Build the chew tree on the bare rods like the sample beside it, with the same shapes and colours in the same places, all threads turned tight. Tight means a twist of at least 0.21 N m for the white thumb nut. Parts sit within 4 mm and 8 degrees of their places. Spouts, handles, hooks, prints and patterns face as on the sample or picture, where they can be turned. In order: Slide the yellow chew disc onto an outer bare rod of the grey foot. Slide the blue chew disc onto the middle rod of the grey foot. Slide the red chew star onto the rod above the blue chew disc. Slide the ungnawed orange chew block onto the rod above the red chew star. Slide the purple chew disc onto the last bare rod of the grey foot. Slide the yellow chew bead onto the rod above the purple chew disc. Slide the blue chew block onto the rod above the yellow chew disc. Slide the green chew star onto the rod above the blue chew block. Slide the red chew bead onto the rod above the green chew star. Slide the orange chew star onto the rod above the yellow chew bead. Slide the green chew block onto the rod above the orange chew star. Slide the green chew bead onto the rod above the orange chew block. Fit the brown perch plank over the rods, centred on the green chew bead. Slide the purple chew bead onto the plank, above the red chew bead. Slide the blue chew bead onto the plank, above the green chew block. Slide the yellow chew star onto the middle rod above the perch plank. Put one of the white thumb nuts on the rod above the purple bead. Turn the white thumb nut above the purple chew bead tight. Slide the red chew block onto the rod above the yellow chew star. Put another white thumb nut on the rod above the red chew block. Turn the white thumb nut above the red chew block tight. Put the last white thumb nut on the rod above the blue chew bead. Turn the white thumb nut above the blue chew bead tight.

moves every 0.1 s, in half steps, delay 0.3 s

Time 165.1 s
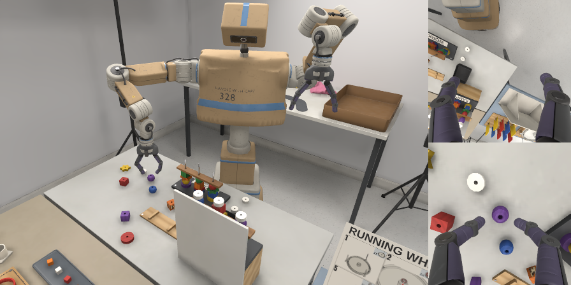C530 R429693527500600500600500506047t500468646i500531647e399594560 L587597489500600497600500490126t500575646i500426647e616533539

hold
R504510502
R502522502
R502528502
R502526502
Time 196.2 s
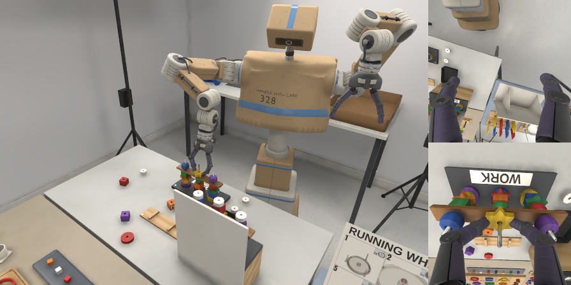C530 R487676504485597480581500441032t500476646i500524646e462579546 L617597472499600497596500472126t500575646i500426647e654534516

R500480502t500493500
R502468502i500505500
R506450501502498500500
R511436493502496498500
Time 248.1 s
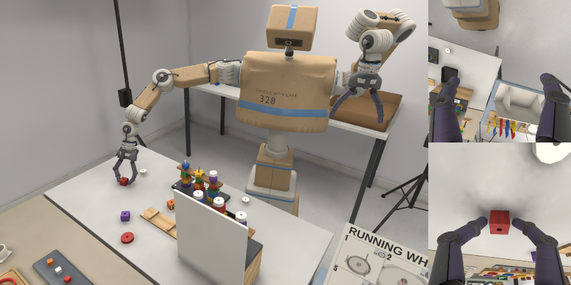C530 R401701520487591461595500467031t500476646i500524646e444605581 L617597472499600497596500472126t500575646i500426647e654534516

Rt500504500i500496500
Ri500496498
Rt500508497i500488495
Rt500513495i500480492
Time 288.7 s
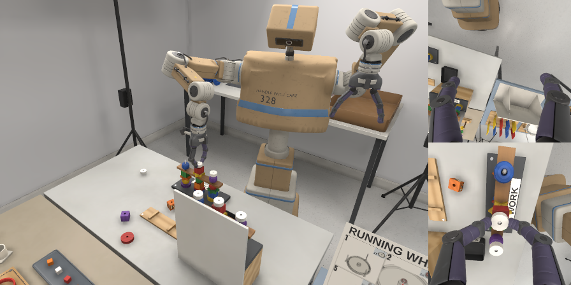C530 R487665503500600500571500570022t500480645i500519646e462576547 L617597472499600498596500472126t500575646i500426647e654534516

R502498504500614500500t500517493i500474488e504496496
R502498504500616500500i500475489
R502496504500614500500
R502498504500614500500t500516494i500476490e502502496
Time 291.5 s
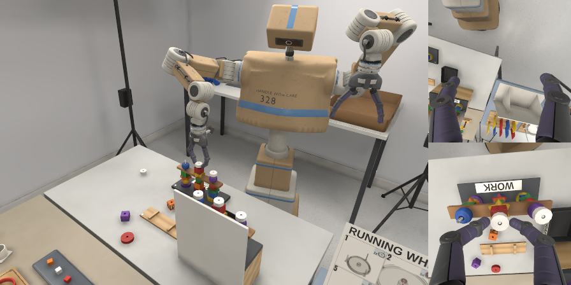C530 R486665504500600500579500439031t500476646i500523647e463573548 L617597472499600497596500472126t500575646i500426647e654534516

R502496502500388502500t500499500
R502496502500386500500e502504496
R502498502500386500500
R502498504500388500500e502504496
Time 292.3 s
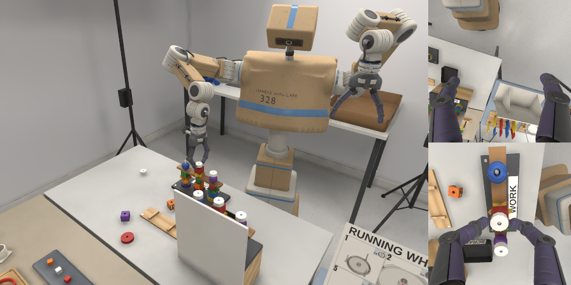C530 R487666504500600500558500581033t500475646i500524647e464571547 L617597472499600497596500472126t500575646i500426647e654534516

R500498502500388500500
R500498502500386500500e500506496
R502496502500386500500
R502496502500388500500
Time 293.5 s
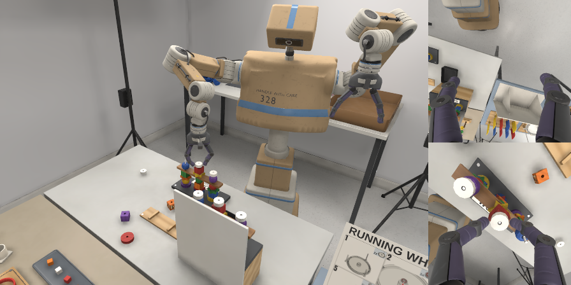C530 R486666504500600500402500481033t500475646i500524647e464571547 L618597472499600498596500472126t500575646i500426647e654534516

R502498502500454500500e513482495
R502498502500458500500e535452492
R502496502500474500500e537452492
hold
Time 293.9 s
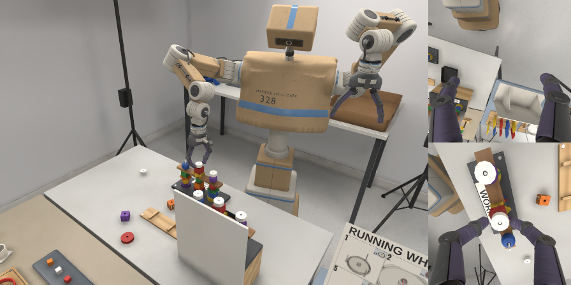C530 R487666504500600500420500439033t500475646i500524647e465571547 L617597472499600497596500472126t500575646i500426647e654534516

hold
hold
hold
Ri500499500
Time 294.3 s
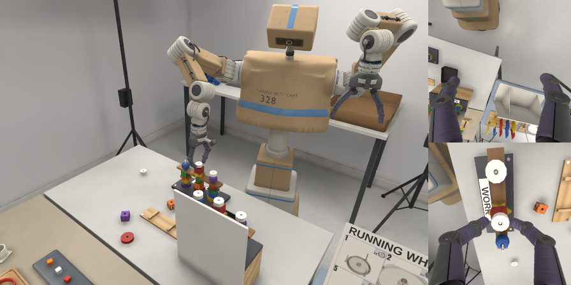C530 R487665504500600500431500428033t500475646i500524647e470563546 L618597472499600498596500472126t500575646i500426647e654534516

R502498502500508500500t500510500i500495500
R502498502500522500500e492514499
R500498502498554500500t500504500i500499500e478534502
R500498502498588500500t500503498i500490497e470548501
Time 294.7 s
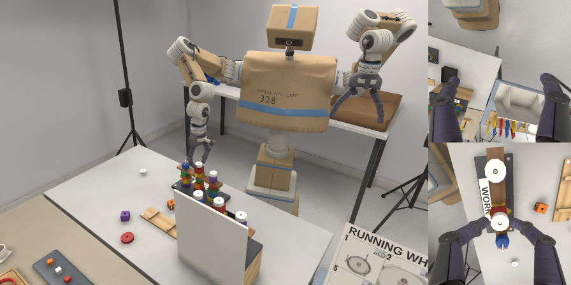C530 R487666504500600500430500429030t500477646i500523647e470563546 L617597472499600498596500472126t500575646i500426647e654534516

R500498502500608500500t500514494i500475490
R500496502500610500500t500524488i500464481
R502496502500610500500t500526487i500463480
R502496502500610500500t500528486
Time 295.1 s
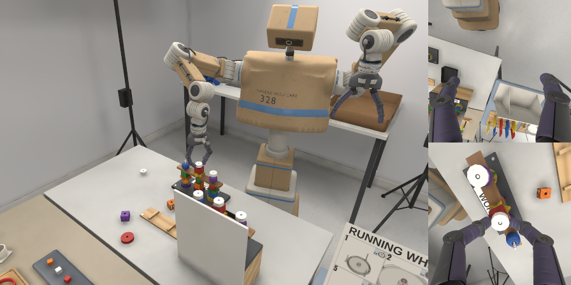C530 R487666504500600500406500466024t500480646i500521646e466568547 L617597472499600497596500472126t500575646i500426647e654534516

R502496502500612500500t500527487i500463480
R502496502500612500500
R502496502500610500500e500508496
R502496502500610500500
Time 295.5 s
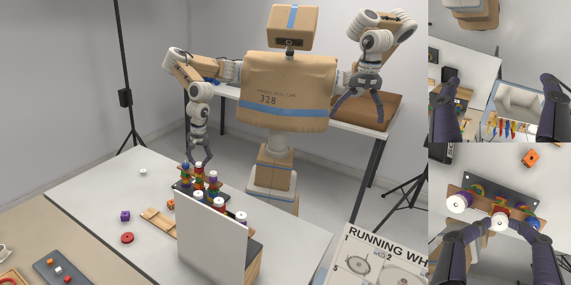C530 R487666504500600500413500550021t500481645i500518646e463574547 L617597472499600498596500472126t500575646i500426647e654534515

R502496502500610500500
R500496502500610500500e502504496
R500496502500610500500
R500494504500612502500e504498496
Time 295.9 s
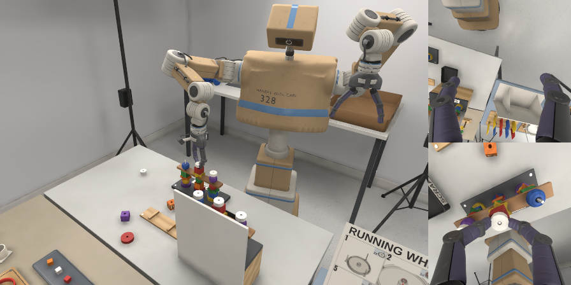C530 R487666504500600500474500596021t500481645i500518646e462576547 L617597472499600498596500472126t500575646i500426647e654534515

R500496504500612500500
R502496504500610500500e504492498
R500496504500610500500
R502496504500610500500
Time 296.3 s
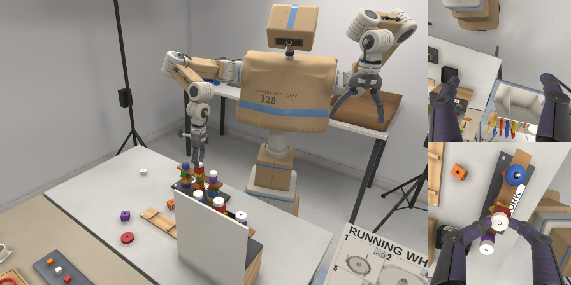C530 R487666503500600500540500592021t500481645i500518646e462576547 L618597472499600498596500472126t500575646i500426647e654534516

R502494504500610500500e500504498
R502496504500612500500e504496496
R502496504500612500500e506490497
R502494504500612500500
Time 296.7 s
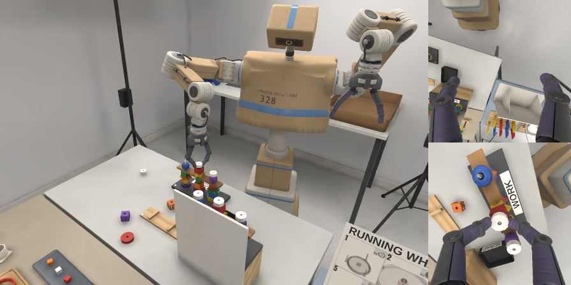C530 R487666503500600500596500529021t500481645i500519646e462577547 L617597472499600498596500472126t500575646i500426647e654534516

R502494504500610500500
R502496504500606500500e504498496
R502494504500588500500
R502494504500566500500
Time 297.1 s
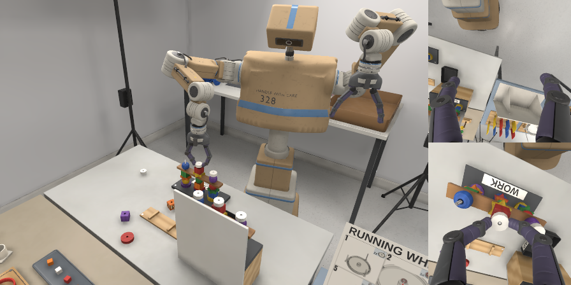C530 R486666503500600500588500453021t500481645i500519646e462577547 L617597472499600497596500472126t500575646i500426647e654534516

R504496502500556500500
R504496502500554500500e502500496
R504494502500552500500e506490497
R502494502500552500500
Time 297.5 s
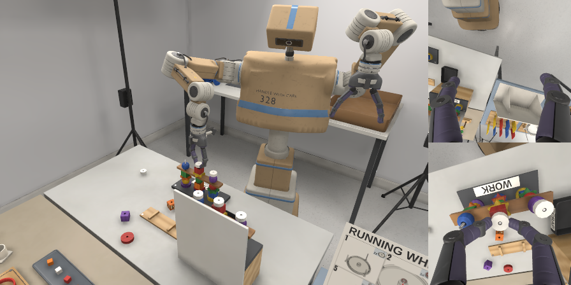C530 R486666504500600500556500417021t500482645i500519646e462576547 L617597472499600497596500472126t500575646i500426647e654534516

R502494502500552500500e504496496
R502494502500552500500
R504494502500554500500
R502494502500554500500
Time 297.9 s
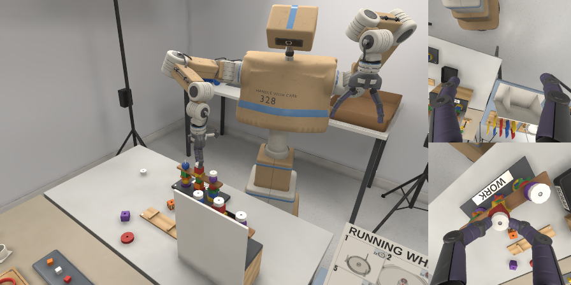C530 R486666504500600500518500402021t500482645i500519646e462576547 L617597472499600497596500472126t500575646i500426647e654534516

R502496502500554500500
R502494502500552500500
R502494502500552500500
R502494502500550500500e502498498
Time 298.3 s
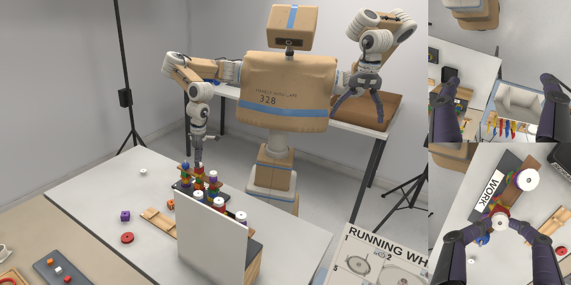C530 R486666504500600500485500401021t500481645i500519646e462577547 L617597472499600498596500472126t500575646i500426647e654534516

R502494502500534500500
hold
hold
hold
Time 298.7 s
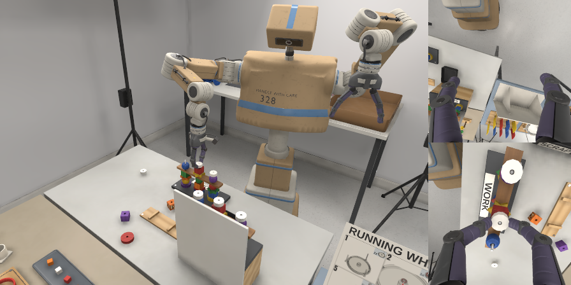C530 R486666504500600500452500412021t500481645i500519646e461578547 L617597472499600498596500472126t500575646i500426647e654534516

hold
hold
R502492502
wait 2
R502492500500494500500t500520491i500471486
R502492500500480500500t500507498i500489497
R502492502500448502500t500499500i500501500
R502492502500418502500t500497500i500503500
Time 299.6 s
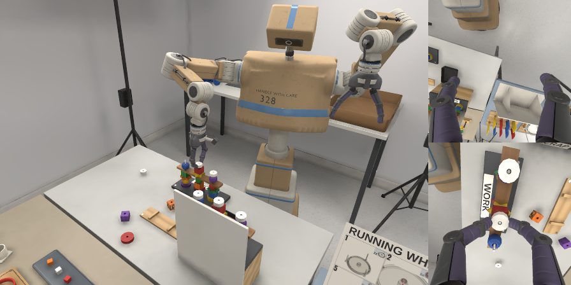C530 R486666504500600500451500413021t500481645i500519646e462577547 L617597472499600498596500472126t500575646i500426647e654534516

R502494502500402500500t500497499i500503499
R502498502500398500500e508486497
R502498502500396500500i500501500
R502496502500396500500
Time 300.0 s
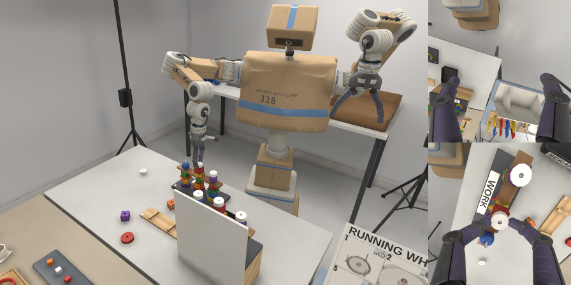C530 R486665504499600500491500400028t500478646i500522647e462576547 L617597472499600497596500472126t500575646i500426647e654534516

R502498502500396500500t500499501i500501501
R502498502500398500500i500501500
R502498502500396500500t500499501i500501500e513486493
R502496502500398502500t500499500
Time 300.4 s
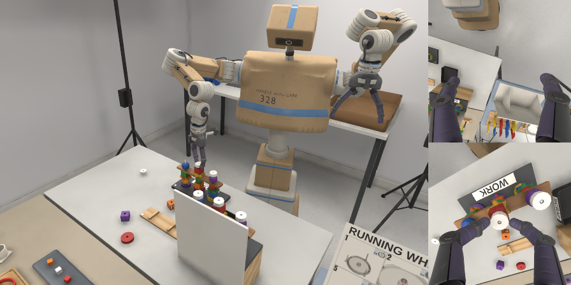C530 R487665503500600500552500415030t500477645i500523646e463574548 L617597472499600497596500472126t500575646i500426647e654534516

R502496502500398502500e504498496
R502498504500404500500
R502498504502438500500
R502496502500474500500
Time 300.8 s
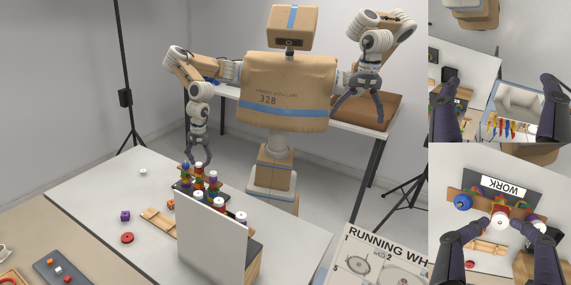C530 R486665503500600499598500480033t500475646i500524646e464571547 L617597472499600497596500472126t500575646i500426647e654534516

hold
hold
hold
hold
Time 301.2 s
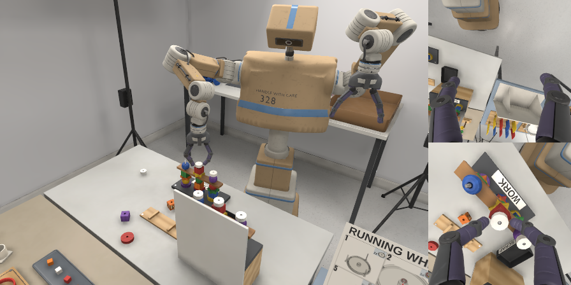C530 R487665504500600500599500517033t500475646i500524646e464571547 L617597472499600497596500472126t500575646i500426647e654534516

R502500502
hold
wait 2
Rt500509500i500495500
hold
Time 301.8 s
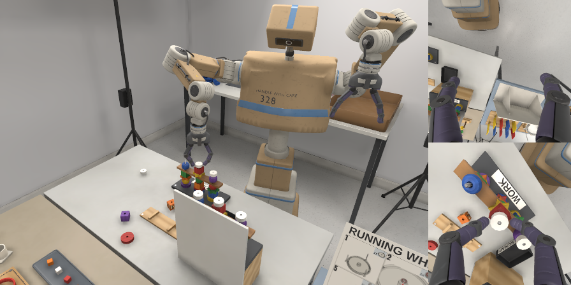C530 R487665503500600500599500517033t500475646i500524646e464571547 L617597472499600497596500472126t500575646i500426647e654534516

Rt500505500i500495500
Rt500502500i500499500
Rt500511495i500484494
Rt500522490i500470486
Rt500529485i500461478
Rt500528486i500462479
R502496502500504500500
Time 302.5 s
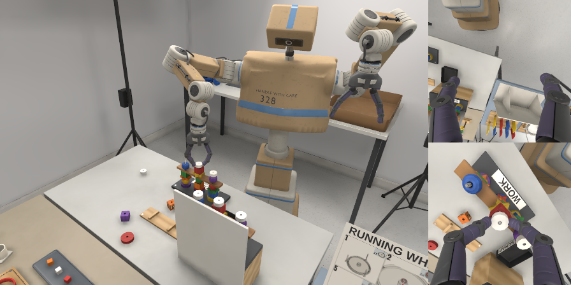C530 R486666503500600500599500517023t500481646i500520646e464571547 L617597472499600497596500472126t500575646i500426647e654534516

R502496502500512500500
R502496502500526500500
R502496502500544500500
R502496502500546500500
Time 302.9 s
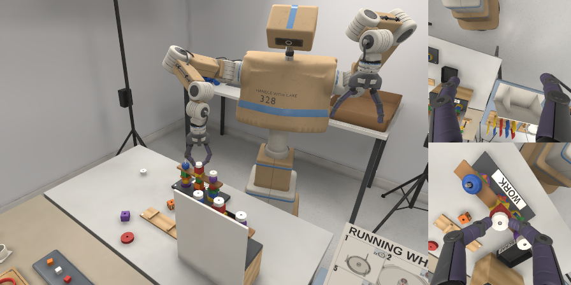C530 R486666503500600500599500515022t500481646i500519646e464571547 L617597472499600497596500472126t500575646i500426647e654534516

R504496502500536500500
R504496502500524500500
R502496502500522500500
R502496502500520500500
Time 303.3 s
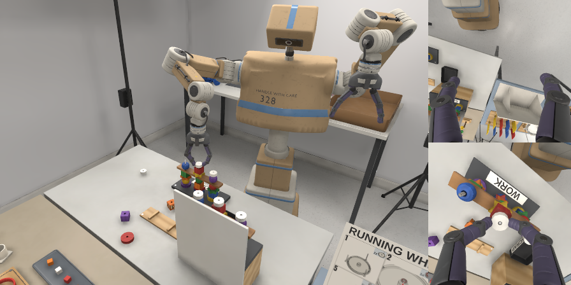C530 R486666503500600500599500487022t500481646i500519646e463573547 L617597472499600497596500472126t500575646i500426647e654534516

R502496502500520500500
R502496502500520500500
R502496502500522502500
R502496502500522502500
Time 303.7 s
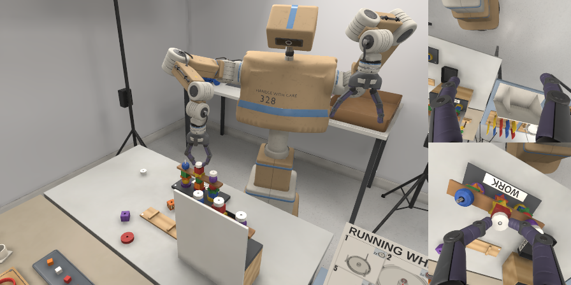C530 R486666504500600500597500475022t500481646i500520646e463573547 L617597472499600497596500472126t500575646i500426647e654534516

R502496502500520500500
R502496502500520500500
R502498502500500500500
hold
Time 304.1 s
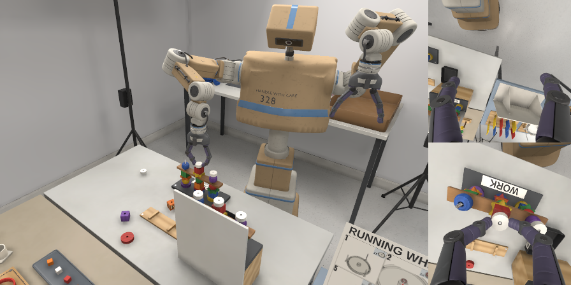C530 R486666504500600500592500461022t500481646i500520646e463574547 L617597472499600497596500472126t500575646i500426647e654534516

R502496502
hold
hold
Rt500526488i500464481
